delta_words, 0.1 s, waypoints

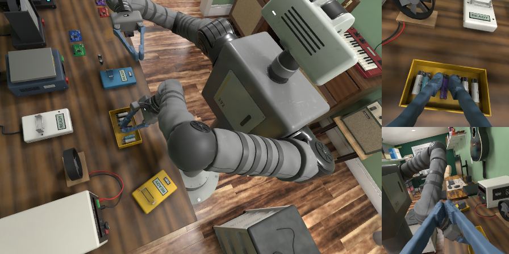R -57 504 479, 37 7 -93, -93 4 -36, 0. L -95 757 337, -63 74 -24, -36 0 93, 12. Camera 782, 20 88 43, 98 -22 0

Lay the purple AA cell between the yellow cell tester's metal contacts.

R right 0 tipaway 0 L up 26 away 1 tipaway 0 close 5
